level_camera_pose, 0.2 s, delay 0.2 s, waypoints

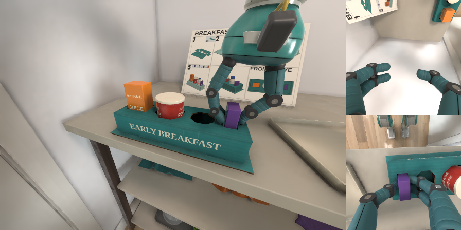R 110 100 188, -5 100 3, -93 -6 36, 15, tips 0 -16 145, 12 17 147, -12 17 146. L -25 -265 411, -43 82 38, -44 18 -88, 49, tips 0 34 131, 12 -32 132, -12 -33 132. Base. Head 20 28. Camera 170, 0 47 88, 100 0 0
R527525297495600503407494536015t500500500i500500500m500500500 L494434353457582538456518412049t500500500i500500500m500500500 B500500500 E500500

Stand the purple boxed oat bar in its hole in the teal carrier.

R528525297495600503407494536031t500490500i500510499m500509499 L494434353457582538456518412050t500500501m500500499 E501500
